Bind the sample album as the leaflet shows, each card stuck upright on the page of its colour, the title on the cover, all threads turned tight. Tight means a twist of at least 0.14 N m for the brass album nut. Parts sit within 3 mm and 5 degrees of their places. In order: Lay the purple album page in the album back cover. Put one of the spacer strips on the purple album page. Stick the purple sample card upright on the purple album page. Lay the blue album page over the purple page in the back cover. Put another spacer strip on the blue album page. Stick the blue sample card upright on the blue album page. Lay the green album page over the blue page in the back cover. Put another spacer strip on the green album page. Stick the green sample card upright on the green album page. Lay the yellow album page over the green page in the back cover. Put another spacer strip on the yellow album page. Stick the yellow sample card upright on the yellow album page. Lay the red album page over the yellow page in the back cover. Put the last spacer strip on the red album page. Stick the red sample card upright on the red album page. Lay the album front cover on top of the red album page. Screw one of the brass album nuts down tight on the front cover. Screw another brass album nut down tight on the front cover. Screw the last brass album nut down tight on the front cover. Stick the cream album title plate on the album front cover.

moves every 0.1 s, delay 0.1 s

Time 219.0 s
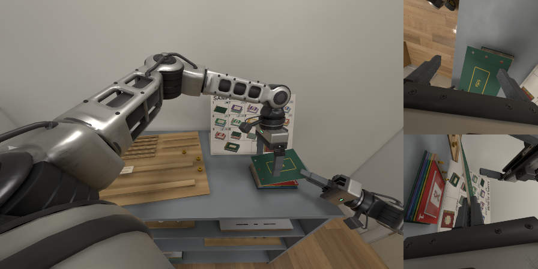C537 R586600325427506568479403486004e597557235 L554593322505599486499514599110e481521330

R518514511488505501500 L516524498513500505500e532503485
R511509507492503501500 L510516498508500503500e522503489
R506504503496501500500 L505508499504499501500e511503495
L502503500502500500500e504501498
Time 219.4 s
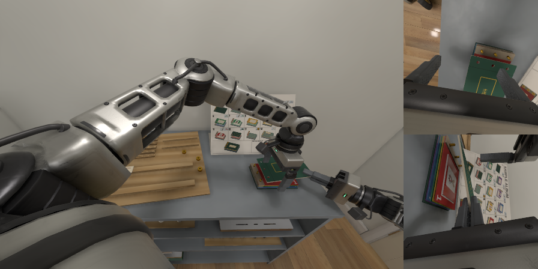C537 R591604328430515569479402500004e589563241 L559601321500600499498501600110e491522325

hold
L500500500500500500500
hold
R499500501
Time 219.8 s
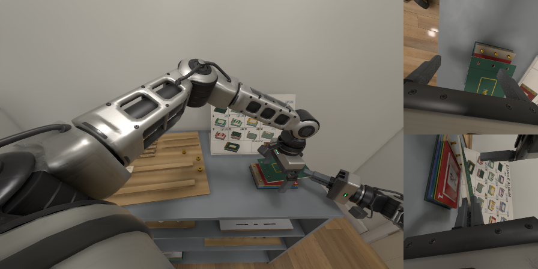C537 R592604328430515569479402500004e588563241 L559601321500600500498500600110e491522325

R498500501
R494502500500501501500
R492503500501501502500
R490503500
